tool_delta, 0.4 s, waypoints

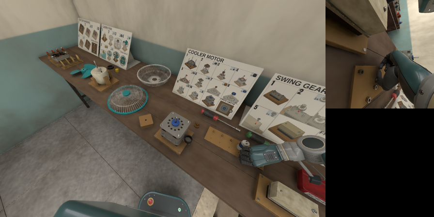R 370 549 177, -20 86 46, -92 -1 -39, 1, tips 17 34 107, 19 56 109, 7 43 67, -10 41 60, -21 40 54. Base. Camera 560, 0 76 65, 100 0 0

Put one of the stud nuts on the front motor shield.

R465506453502503495499t500503499i500497499m500500500r500499500l501499500 B500500500
